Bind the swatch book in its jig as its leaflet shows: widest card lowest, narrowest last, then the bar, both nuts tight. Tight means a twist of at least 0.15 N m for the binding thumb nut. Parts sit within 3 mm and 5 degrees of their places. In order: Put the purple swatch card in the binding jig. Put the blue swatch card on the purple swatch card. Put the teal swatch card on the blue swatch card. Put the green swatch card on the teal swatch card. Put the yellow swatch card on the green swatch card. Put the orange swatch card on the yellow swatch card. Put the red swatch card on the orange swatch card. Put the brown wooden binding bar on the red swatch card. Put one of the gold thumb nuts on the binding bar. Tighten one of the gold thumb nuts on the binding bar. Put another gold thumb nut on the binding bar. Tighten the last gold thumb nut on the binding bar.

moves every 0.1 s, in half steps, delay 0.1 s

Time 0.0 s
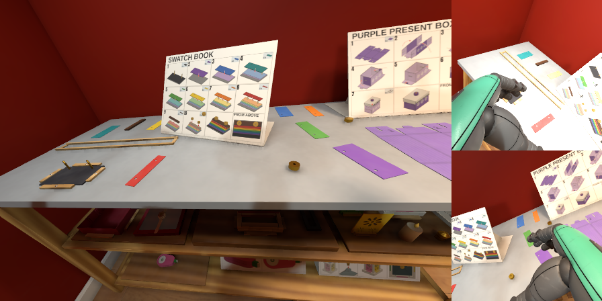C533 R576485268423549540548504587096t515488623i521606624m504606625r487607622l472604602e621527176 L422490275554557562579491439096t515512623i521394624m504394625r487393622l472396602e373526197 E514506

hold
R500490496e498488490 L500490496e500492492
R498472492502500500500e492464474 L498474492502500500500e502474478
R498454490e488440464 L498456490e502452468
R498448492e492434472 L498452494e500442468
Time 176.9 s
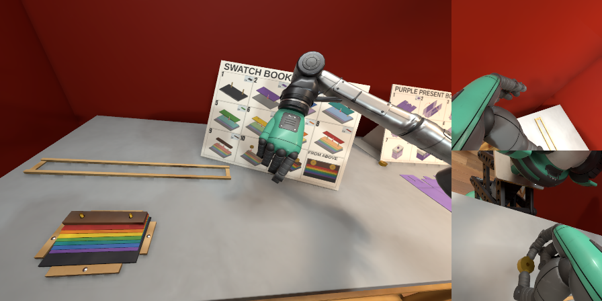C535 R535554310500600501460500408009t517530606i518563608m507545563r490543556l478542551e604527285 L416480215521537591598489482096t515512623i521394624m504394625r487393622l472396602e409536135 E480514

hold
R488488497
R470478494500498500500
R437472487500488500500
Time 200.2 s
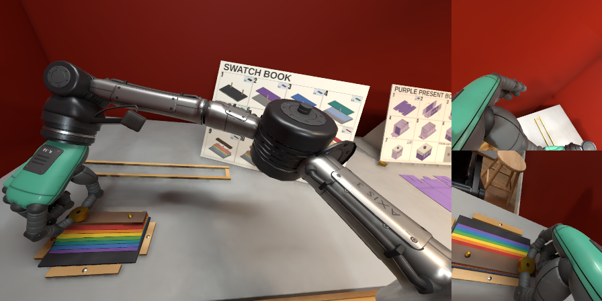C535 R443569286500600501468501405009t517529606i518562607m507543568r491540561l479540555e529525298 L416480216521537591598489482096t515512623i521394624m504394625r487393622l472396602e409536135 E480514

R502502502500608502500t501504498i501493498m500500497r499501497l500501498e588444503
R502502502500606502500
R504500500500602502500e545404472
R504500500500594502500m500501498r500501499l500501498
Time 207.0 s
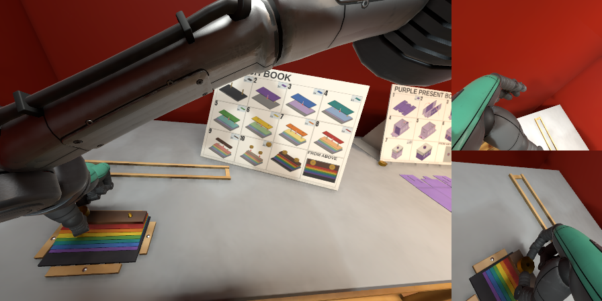C535 R445569286499600500451500587009t517530606i518563608m506545563r490542556l478542551e535487282 L416480215521537591598489482096t515512623i521394624m504394625r487393622l472396602e409536135 E480514

R500500496500608498500e415598526
R498500496500610498500e417598512
R500500496500610498500
R500500496500608498500t501502499i501497499
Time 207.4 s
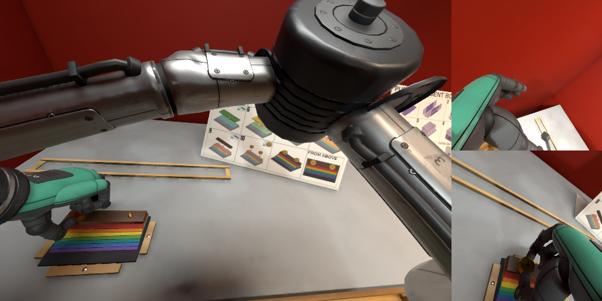C535 R445569285499600500527501596009t517530606i518563608m506545563r490542556l478542551e519505286 L416480215521537591598489482096t515512623i521394624m504394625r487393622l472396602e409535135 E480514

R500500496500608498500t500500501i500500501e434514457
R500498498500562498500t500499500i500501500
R500498502500476498500t500498500i500502500e510494505
R502502504498414498500t500497500i500502499e548498540
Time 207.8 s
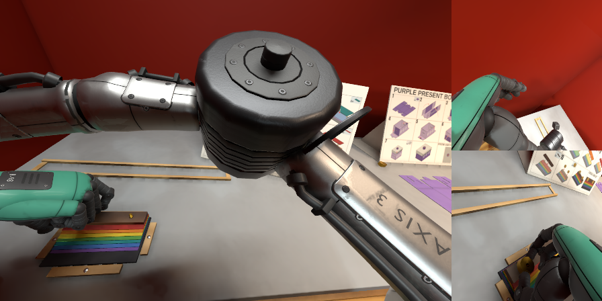C535 R445570285500600501581500559011t517529607i518565609m506545563r490542556l478542551e507511280 L416481216521537591598489482096t515512623i521394624m504394625r487393622l472396602e409536135 E480514

R502498504498392500500t500496501i500503500
R502496502498390500500t499496501i499503500
R502498500500388498500t499497500e585506548 Le500500500
R500500502500388500500t500500499m500499503r500499502l500499502
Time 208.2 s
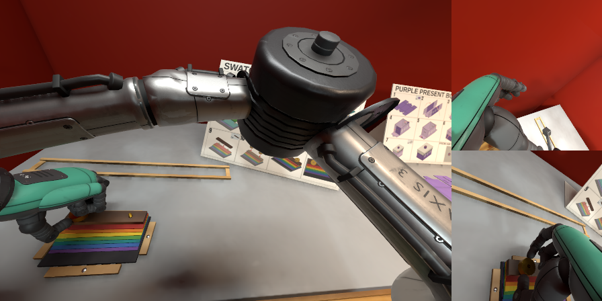C535 R445569285500600500524501597016t517525608i518568609m506545563r490542556l478542551e519508288 L416480215521537591598489482096t515512623i521394624m504394625r487393622l472396602e408536135 E480514

R498502504498390500500i500501499m500499507r500499504l500499503
R498500504498390500500i500500499m500498507l501498506e596520533
R498500500498390500500m500500506r500499506l500499504
R498500500498392502500m500500505l500500503e583534522
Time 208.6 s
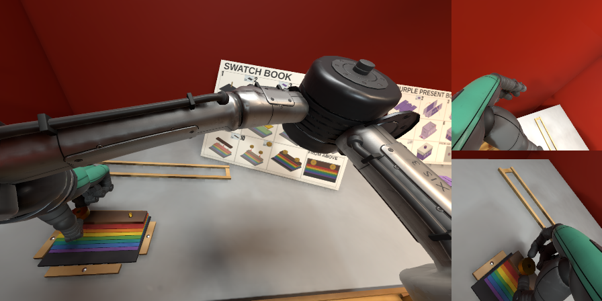C535 R445569286501600500446501584016t517525607i517569608m506543569r490541559l478541554e537512297 L416480215521537591598489482096t515512623i521394624m504394625r487393622l472396602e408536135 E480514

R498502502498394502500r500499505l500500502
R496500502498396502500r500500502
R494498502498400502500r500500502
R496500500496402500500l501500501
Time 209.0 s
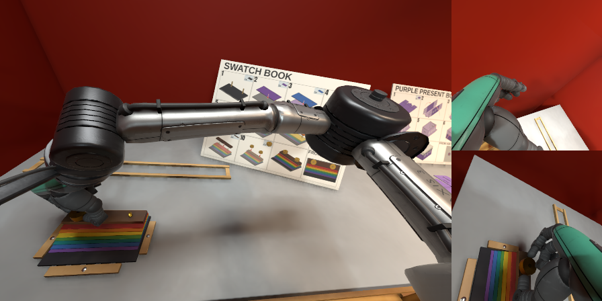C535 R444568286501600501402500521016t517525606i517569608m506543574r490540565l478540558e551520302 L416479215521537591598489482096t515512623i521394624m504394625r487393622l472396602e408535135 E480514

R496500500496400498500
R496502498496396500500e450550501
R496502496498392500500l500499501e432530494
R498500496498390500500
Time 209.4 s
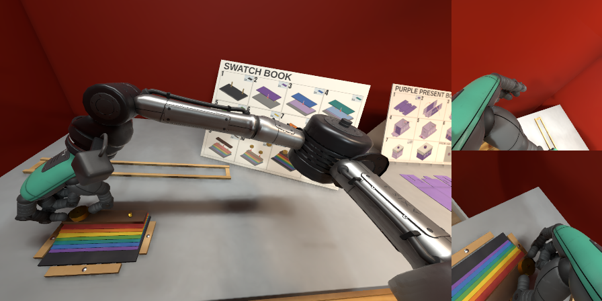C535 R443569286501600501413501450016t517525606i517569608m506543574r490540566l479540559e546532303 L416480215521537591598489482096t515512623i521394624m504394625r487393622l472396602e408535135 E480514

R498498496498388500500e399506477
R500500496498388498500t500503500i500497500
R500498496500388498500t501505500i501495500e389462454
R500498494500396498500e399448445
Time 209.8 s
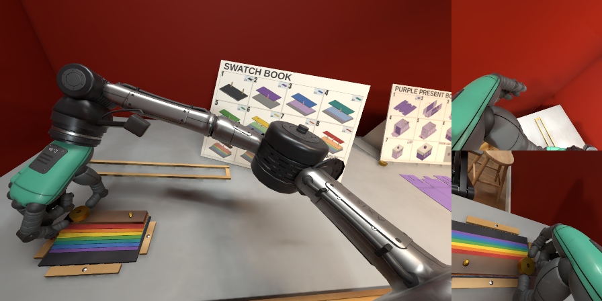C535 R443569285499600500476500403015t517525607i517568608m506543574r490540566l479539559e526534297 L416480215521537591598489482096t515512623i521394624m504394625r487393622l472396602e408535135 E480514

R500494496502434498500t500499500i501495500
Ri500499500
Rt499501499i500498499r500500499
Rt500505498i500496498m500500497r500500497l501500497
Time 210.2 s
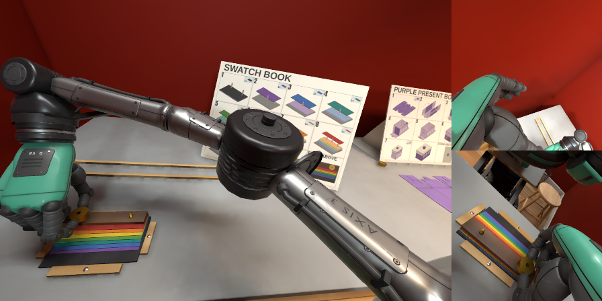C535 R443569285500600500525500403012t517526607i518563608m506543574r490540566l479539559e513528290 L416480216521537591598489482096t515512623i521394624m504394625r487393622l472396602e409536135 E480514

R502498502500500500500t500503498i500497498
R500498500500506500500t500503499m500500497r500500497
R500500502500544500500i500497499m500500497r500500497l500500498e543498526
R500502502502586500500m500500497l500501498
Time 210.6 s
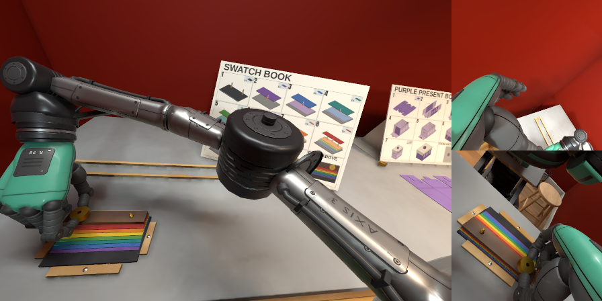C535 R443569285500600500523500403010t517528606i518563607m507543571r490540563l479539557e513528290 L416480216521537591598489482096t515512623i521394624m504394625r487393622l472396602e408536135 E480514

R502502504500608500500m500500497r500501498e611494548
R502502504500612502500t501502499i501496499m500500497r500501498l500501498
R502502504500612502500t501503499i501495499e611472524
R502502502500612502500i501494498m500501497r499501498l500501498
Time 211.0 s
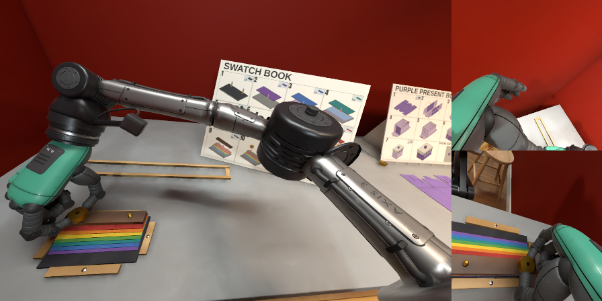C535 R443569285501600501456501410009t517529606i518563607m507543567r491541560l479540554e532526299 L416480215521537591598489482096t515512623i521394624m504394625r487393622l472396602e408536135 E480514

R504500502500608504500t501504498r499501498l500501498e582436498
R504500502500604504500i501494498m500501498r500501498
R502500502498598502500m500501498r500501498l500501498e530396466
R502498500500590502500t501504498
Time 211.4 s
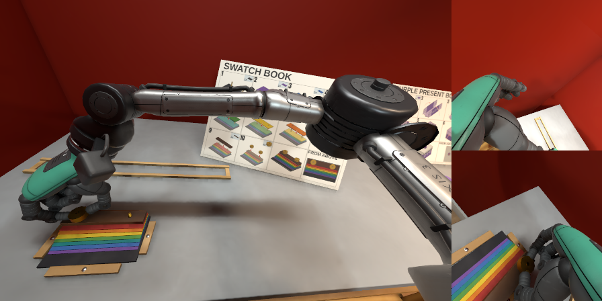C535 R444569286501600501405501467009t517530606i518563607m507544564r490542558l478541552e549513300 L416480215521537591598489482096t515512623i521394624m504394625r487393622l472396602e408535135 E480514

R502498500500586502500r500501499
R502498500500586502500e469410440
R502498500500586500500e462450460
R502500498502592498500e458498492
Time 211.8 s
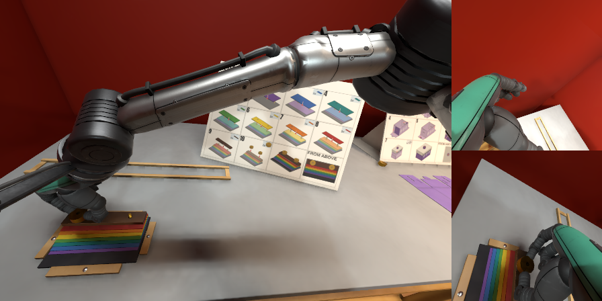C535 R444569286500600499405500530009t517530606i518563608m507545563r490543556l478542551e547492289 L416480216521537591598489482096t515512623i521394624m504394625r487393622l472396602e408536135 E480514

R500500498502604500500e445530513
R500500498502610500500e424530504
R500498500502612500500
R498500498502612498500e407536489
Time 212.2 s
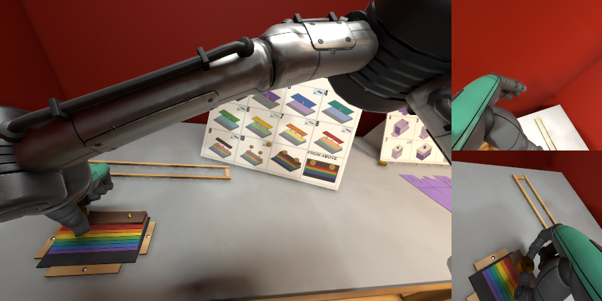C535 R445569286499600499448500586009t517530606i518563608m507545563r490543556l478542551e536494288 L416480216521537591598489482096t515512623i521394624m504394625r487393622l472396602e408536135 E480514

R498500496500612498500e410576507
R500500494498612498500e414596508 Le506500496
R500500494500614498500t502503499
R500502494500614498500t501502499i500497499
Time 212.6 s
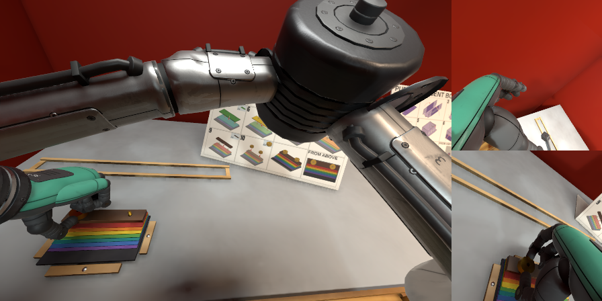C535 R445569285499600500526501597009t516530606i518563608m507545563r490543556l478542551e519506286 L416480215521537591598489482096t515512623i521394624m504394625r487393622l472396602e409535135 E480514

R500500494500612498500t501500500i500500501e432514458
R500500496498558498500t500499500i500501500
R500498500500474498500t501498500i500501499e512492507
R504498502498416498500t501497500i500501499e548494538
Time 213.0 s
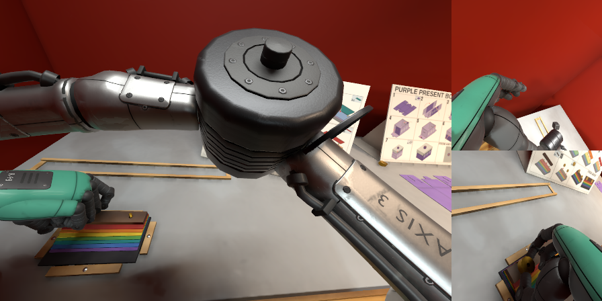C535 R445569285500600501581500559011t515530607i518565609m507545563r490543556l478542551e507510280 L416480215521537591598489482096t515512623i521394624m504394625r487393622l472396602e409536135 E480514

R502498504498398500500t500496500i500503499
R500498504498396500500t500496501
R500498502500396500500t499497500e576506544 Le500500500
R500500502500396500500t500499499i499502500m500499502r500499502l500499501
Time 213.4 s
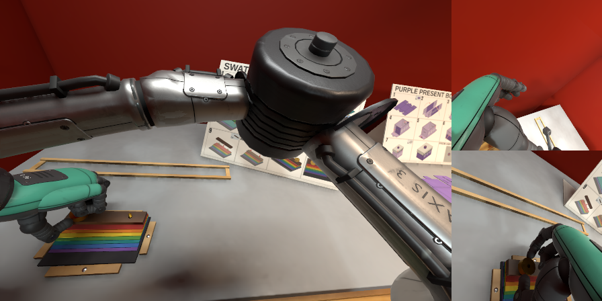C535 R445569285500600500526500596016t516525607i518567608m507545563r490543556l478542551e518508287 L416480215521537591598489482096t515512623i521394624m504394625r487393622l472396602e409536135 E480514

R500502502498396500500t500501499i499501500m500499506l500498504
R500500502498396500500t501501500m500498507r500498506l501497504
R498500502498398500500t501501500m500499507r500499504l501499505e588522527
R498500502498398500500m500500505
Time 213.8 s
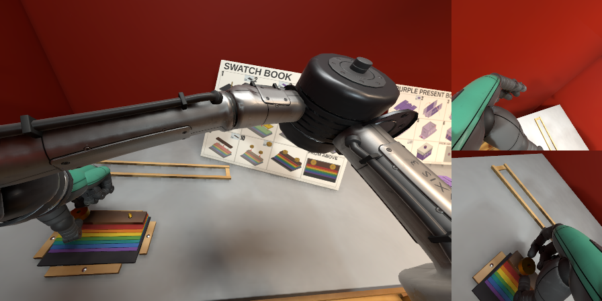C535 R445569286500600500452500588017t516525606i517569608m507544568r490541559l478540554e536512297 L416480215521537591598489482096t515512623i521394624m504394625r487393622l472396602e409535135 E480514

R498500500498396500500m500500504r500500502l500500503
R498502500498398502500l500499502e557544515
R496500502498400502500r500500502l500500502
R496500502498402502500r500500502l500500502
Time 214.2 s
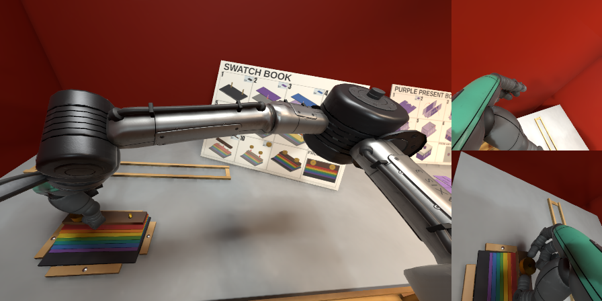C535 R444569286501600501405501532016t517525606i517569608m507543574r490541563l479539558e550519301 L416480215521537591598489482096t515512623i521394624m504394625r487393622l472396602e409536135 E480514

R496500500496402500500
R496500500496420500500r500500502
R496500498496456502500
hold
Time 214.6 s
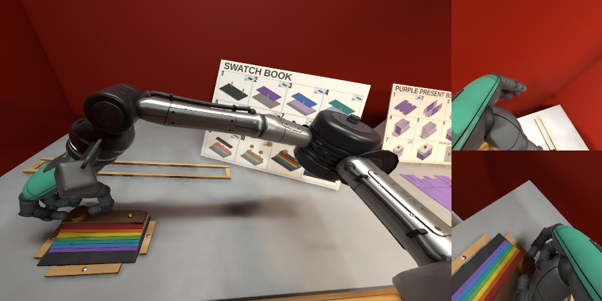C535 R444569286500600501406501466016t517525606i517569608m507543574r490541565l478539560e549530303 L416480215521537591598489482096t515512623i521394624m504394625r487393622l472396602e409535134 E480514

hold
hold
R500498502500500498500t501500500
R502494504i500497500
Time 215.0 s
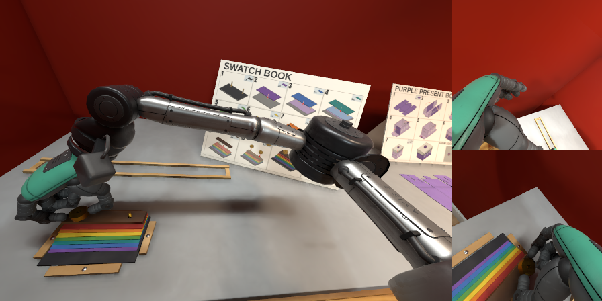C535 R443569286499600500408499460016t517525606i517569608m507543574r490541566l478539560e548531303 L416480215521537591598489482096t515512623i521394624m504394625r487393622l472396602e409535135 E480514

Ri500495500
hold
Ri501495500
Ri501495500
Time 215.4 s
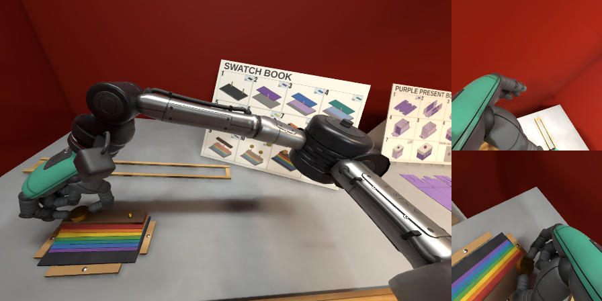C535 R444568286500600500408500460014t517525606i517565608m507543574r490541566l478539560e548531303 L416480215521537591598489482096t515512623i521394624m504394625r487393622l472396602e409535135 E480514

Ri500499500
Rt500505499i501497498m500500499r500500499l501500499
Rt500511497i501492495m500500497r500500497l501500497
Rt500508497i501493496
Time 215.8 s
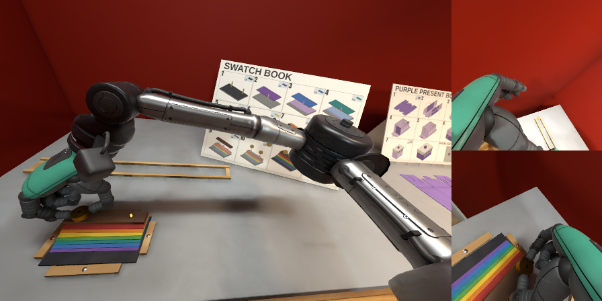C535 R444568286500600500408500460012t518526606i518562608m507543574r490541566l479539560e548531303 L416480215521537591598489482096t515512623i521394624m504394625r487393622l472396602e409535135 E480514

R500500500t500508497i501492496m500500497r500500497l501500497
R500502500500508500500t501508497i502491496m500500497r500500497l501500497e506490500
R502502502500540500500t501508497m500500497e520468497
R502502502502576500500t501509496i502489495m500500497r499500497l500500498
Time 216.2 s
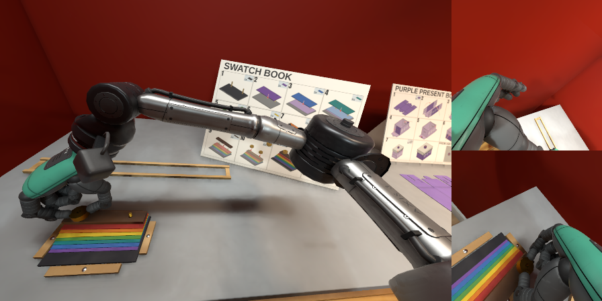C535 R444568286500600500407500462009t517529606i518563607m507543570r491540562l480539556e548530303 L416480215521537591598489482096t515512623i521394624m504394625r487393622l472396602e409535135 E480514

R504500502502596500500t502511495i502487494m500500497r499500497l500500498
R504502500500600500500t503513494i502485493m500500497l500500498e496464494
R502502502500582502500t503512494m500500497r500501497l500501498
R500502502500544502500t503509496i501488495m500500497
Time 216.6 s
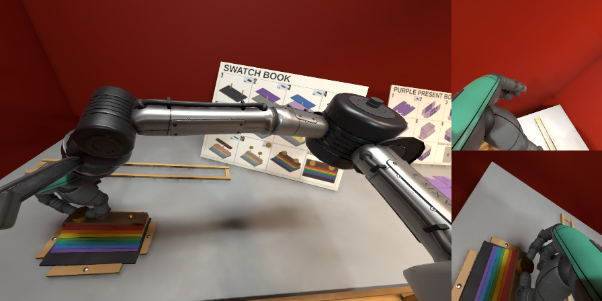C535 R444569287501600500403501522009t516529606i518563608m507543566r490540559l479539553e551521302 L416480216521537591598489482096t515512623i521394624m504394625r487393622l472396602e409536135 E480514

Rt504511495i502487493m500501498l500501499
Rt504513494i503485492r500501499l500501499
Rt504515493i503484491m500502499
R500502500500516498500t504516492i504482490r500502499l500501499
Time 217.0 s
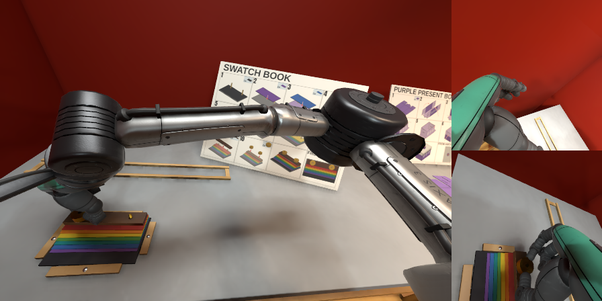C535 R444569287499600500409499541009t516529607i518563608m507544563r490541557l478541552e549520302 L416480216521537591598489482096t515512623i521394624m504394625r487393622l472396602e409536135 E480514

R500504500500548498500
R502504500500558500500
R500504500500536500500
hold
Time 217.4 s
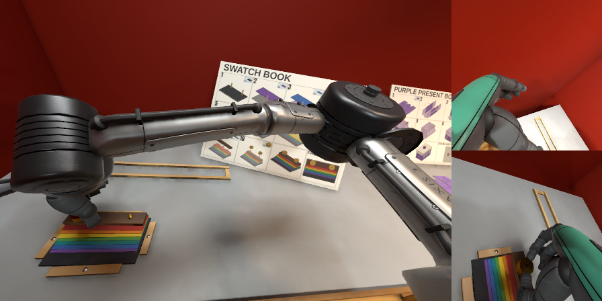C535 R445569287499600500422499562009t514529607i518562608m507545562r490543556l478542551e546517301 L416480216521537591598489482096t515512623i521394624m504394625r487393622l472396602e409536135 E480514

hold
hold
R500504502500522498500
R502504500500538498500t507516491i504483490
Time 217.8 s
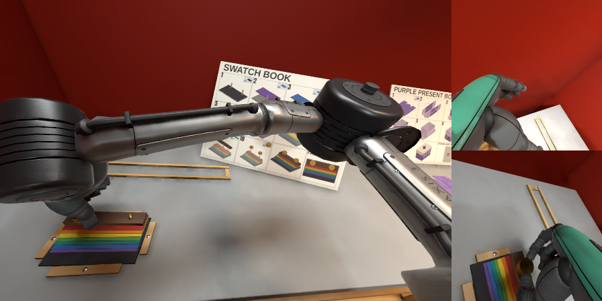C535 R445569287499600500426499567009t514529607i518562608m507545562r490543556l478542551e544517301 L416480216521537591598489482096t515512623i521394624m504394625r487393622l472396602e409536135 E480514

R500504500500530500500
R500504502498514500500
hold
hold
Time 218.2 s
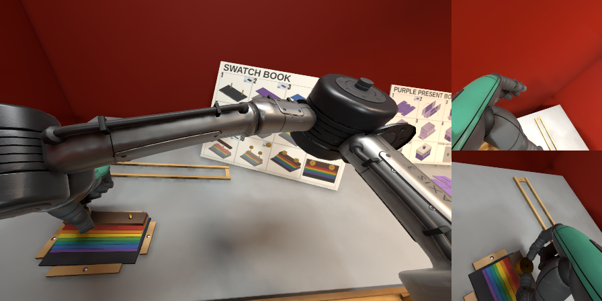C535 R445569287499600500438499578009t515529607i518562608m507545562r490543556l478542551e541516300 L416480216521537591598489482096t515512623i521394624m504394625r487393622l472396602e409536135 E480514

R500500500500500500500
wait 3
Rt506514494i503485492
Rt502506497i501493497
Rt500499500i500501500
hold
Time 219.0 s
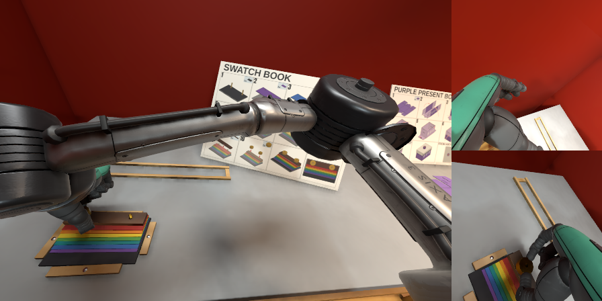C535 R445569287499600500438499578009t515530607i518562608m507545562r490543556l478542551e541516300 L416480216521537591598489482096t515512623i521394624m504394625r487393622l472396602e409536135 E480514

Rt500497500i500502500
Ri500502500
Rt500495501i499504500
Rt500496500
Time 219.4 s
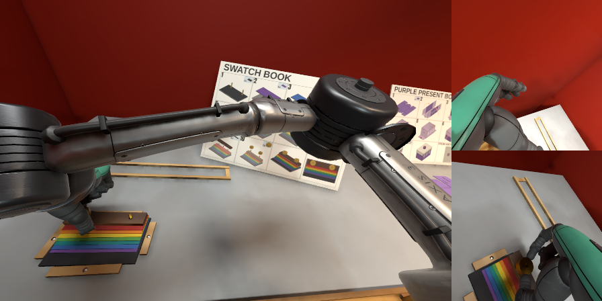C535 R445569287499600500438499578014t515527607i518565608m507545562r490543556l478542551e541516299 L416480216521537591598489482096t515512623i521394624m504394625r487393622l472396602e409536135 E480514

Rt501499500i500503500m500499503r500499502l500499501
Rm500498507r500497503l501498505
Rt502502499m500498507r500498506l500499504
Ri500500499m500499507r500499504l501498504
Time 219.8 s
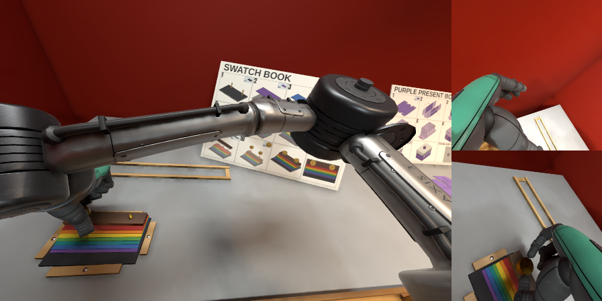C535 R445569287499600500438499579017t515525607i517569608m507544567r490541558l478540553e541516300 L416480216521537591598489482096t515512623i521394624m504394625r487393622l472396602e409536135 E480514

Rm500500505l500499504
Rt501500500r500500502l501499504
Rm500500502
Rt500499500i499501500r500500502
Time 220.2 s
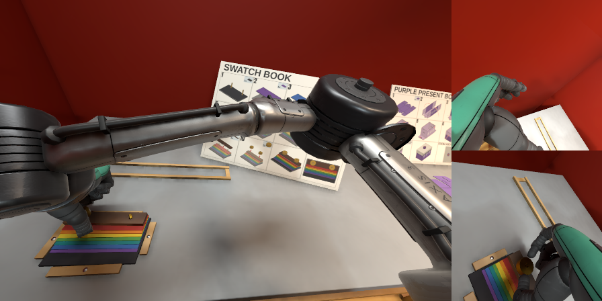C535 R445569287499600500438499578015t517525606i517568607m507543573r490541562l479539558e541516299 L416480216521537591598489482096t515512623i521394624m504394625r487393622l472396602e409536135 E480514

R500498500i500501500r500500502
R498496500500500498500r500500502l500500501
R498486500r500500502
R502474502t500498500i500502500
R525460513500504500500
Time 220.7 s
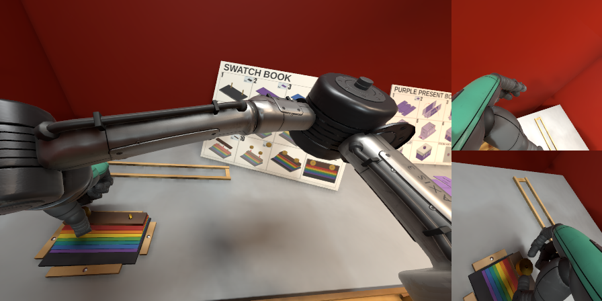C535 R445568287500600500438500578017t517525606i517569607m507543574r490540565l479539560e540515299 L416480216521537591598489482096t515512623i521394624m504394625r487393622l472396602e409536135 E480514

R552452529498508500500
R576444544498512500500e582480500
R593438553500512500500
R597432555500514500500
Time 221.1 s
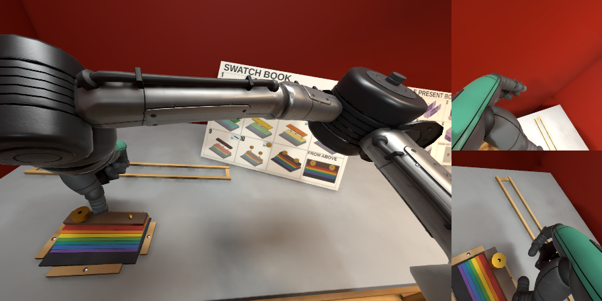C535 R454558293500600499442500582019t517523606i517571607m507543574r490540566l479539560e551512300 L416480216521537591598489482096t515512623i521394624m504394625r487393622l472396602e409536135 E480514

R597432555498516500500
R599434557498516498500e585490478
R599434557500516498500e579490474
R599432555500518500500e575492470
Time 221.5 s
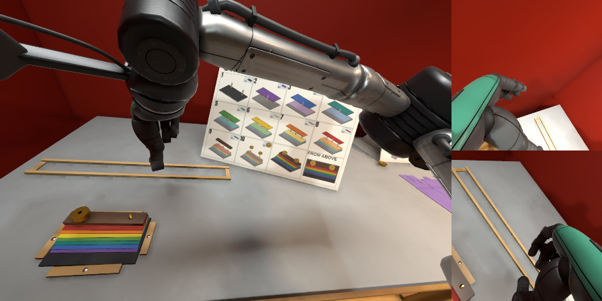C535 R474544306499600499451500587019t517523606i517571607m507543574r490540566l479539560e571510298 L416480216521537591598489482096t515512623i521394624m504394625r487393622l472396602e409536135 E480514

R599430555500520500500
R599434557500520500500
R597434557500518498500
R599434555500520498500
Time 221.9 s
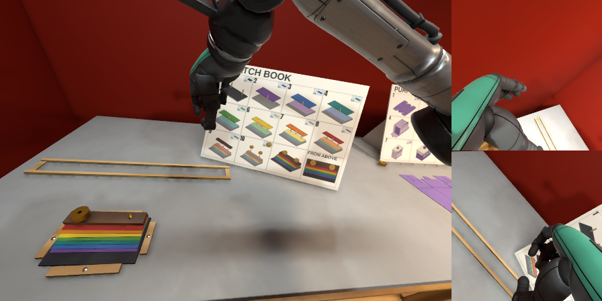C535 R494530319498600500464500593019t517523606i517571607m507543574r490540566l479539560e585509292 L416480216521537591598489482096t515512623i521394624m504394625r487393622l472396602e409536135 E480514

R599434553502522498500e537490472
R601436553502522500500
R603438553500522500500
R603440555500524498500
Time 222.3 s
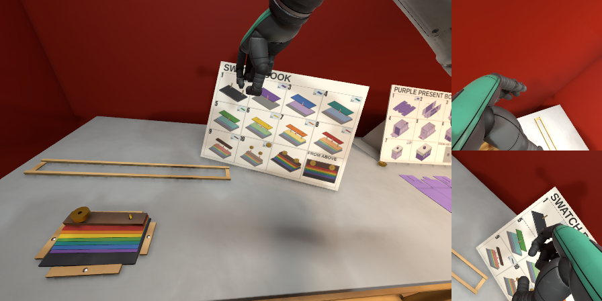C535 R514516331498600500478500598019t517523606i517571607m507543574r490540566l479539560e594509287 L416480216521537591598489482096t515512623i521394624m504394625r487393622l472396602e409536135 E480514

R603442553502524498500
R605442551502526498500e507484486
R609446548500526498500e503482488
R611450548500528498500e499482490
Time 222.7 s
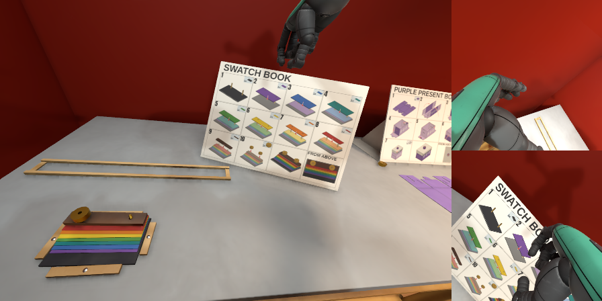C535 R536504344498600500495500600019t517523606i517571607m507543574r490540566l479539560e597507284 L416480216521537591598489482096t515512623i521394624m504394625r487393622l472396602e409536135 E480514

R613454546500530496500e494482494
R616460544500532496500e492482496
R618466540500532494500e490480497
R622476536500534494500e490482497
